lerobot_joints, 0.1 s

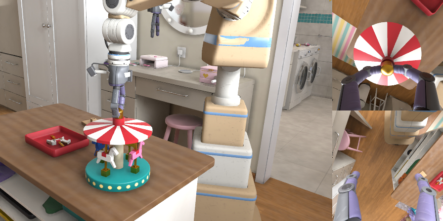R joints 127 23 -103 105 -83 32 80, 364 -186 1093, 0 0 -100, 0 100 0, 126, tips 0 -74 146, 0 74 147. L joints 117 71 -133 93 -70 7 -153, 334 526 900, 1 0 -100, 10 -99 0, 20, tips 0 18 129, 0 -19 130. Torso joints 522. Base. Camera 97 1317 1177, 12 -95 -30, -99 -14 5
{"right_j1.pos": 127.2, "right_j2.pos": 23.1, "right_j3.pos": -103.4, "right_j4.pos": 105.1, "right_j5.pos": -82.8, "right_j6.pos": 32.3, "right_j7.pos": 80.2, "right_grip.pos": 100, "right_thumb_x.pos": 0.0, "right_thumb_y.pos": -74.4, "right_thumb_z.pos": 146.1, "right_index_x.pos": 0.0, "right_index_y.pos": 73.6, "right_index_z.pos": 146.7, "left_j1.pos": 116.7, "left_j2.pos": 70.5, "left_j3.pos": -133.3, "left_j4.pos": 93.1, "left_j5.pos": -70.3, "left_j6.pos": 7.2, "left_j7.pos": -153.3, "left_grip.pos": 16, "left_thumb_x.pos": 0.0, "left_thumb_y.pos": 18.0, "left_thumb_z.pos": 129.4, "left_index_x.pos": 0.0, "left_index_y.pos": -18.7, "left_index_z.pos": 129.6, "t1.pos": 521.8, "forward.pos": 0.0, "left.pos": 0.0, "turn_left.pos": 0.0}

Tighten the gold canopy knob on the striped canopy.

{"right_j1.pos": 127.2, "right_j2.pos": 23.1, "right_j3.pos": -103.4, "right_j4.pos": 105.2, "right_j5.pos": -82.8, "right_j6.pos": 32.3, "right_j7.pos": 80.2, "right_grip.pos": 100, "right_thumb_x.pos": 0.0, "right_thumb_y.pos": -74.4, "right_thumb_z.pos": 146.1, "right_index_x.pos": 0.0, "right_index_y.pos": 73.6, "right_index_z.pos": 146.8, "left_j1.pos": 116.9, "left_j2.pos": 70.5, "left_j3.pos": -133.3, "left_j4.pos": 93.3, "left_j5.pos": -70.7, "left_j6.pos": 7.3, "left_j7.pos": -153.5, "left_grip.pos": 4, "left_thumb_x.pos": 0.0, "left_thumb_y.pos": 10.0, "left_thumb_z.pos": 125.4, "left_index_x.pos": 0.0, "left_index_y.pos": -6.7, "left_index_z.pos": 124.6, "t1.pos": 521.8, "forward.pos": 0.0, "left.pos": 0.0, "turn_left.pos": 0.0}
